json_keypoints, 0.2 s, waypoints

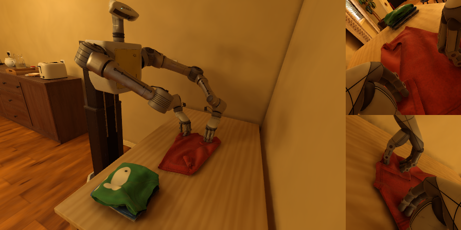R 464 156 779, 3 -2 -100, 88 -48 4, 42, tips 14 22 134, 25 80 135, 7 80 135, -11 81 131. L 630 157 784, 0 -1 -100, 0 100 -1, 39, tips 14 -23 135, 25 -79 135, 6 -79 135, -12 -79 131. Base. Camera 777 -768 1313, -37 84 -39, 90 43 8
{"right": {"points": [460.0, 158.1, 899.0, 436.8, 170.4, 777.9, 490.9, 141.0, 780.3], "thumb": [13.9, 21.8, 133.7], "index": [25.0, 79.7, 135.2], "middle": [6.7, 79.7, 135.0], "ring": [-11.4, 80.9, 131.4]}, "left": {"points": [629.8, 157.2, 903.8, 629.8, 186.2, 783.6, 629.5, 126.9, 783.9], "thumb": [14.0, -23.2, 134.6], "index": [25.0, -78.6, 135.3], "middle": [6.5, -78.7, 135.1], "ring": [-11.6, -78.9, 131.4]}, "base": [0.0, 0.0, 0.000]}

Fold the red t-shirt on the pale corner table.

{"right": {"points": [459.7, 158.0, 896.5, 436.7, 170.3, 775.4, 490.6, 141.1, 777.8], "thumb": [14.0, 21.6, 133.7], "ring": [-11.4, 81.0, 131.4]}, "left": {"points": [629.1, 156.8, 901.5, 629.2, 185.7, 781.4, 628.8, 126.4, 781.7], "thumb": [14.1, -23.2, 134.7], "index": [25.0, -78.6, 135.2], "middle": [6.5, -78.8, 135.1], "ring": [-11.6, -78.8, 131.4]}}
